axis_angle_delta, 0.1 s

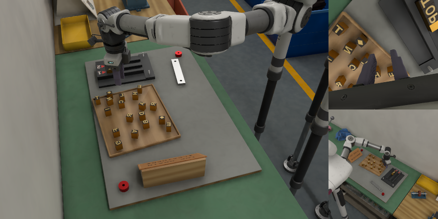R 753 -137 76, 1 -1 -100, -44 -90 1, 28. Base. Camera 822 780 772, -17 -71 -68, -96 26 -3

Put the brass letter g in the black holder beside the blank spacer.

position: 1.3 6.5 -0.1; rotation: 0.00 0.00 -1.00 13.0
base: 0.0 0.0 0.0
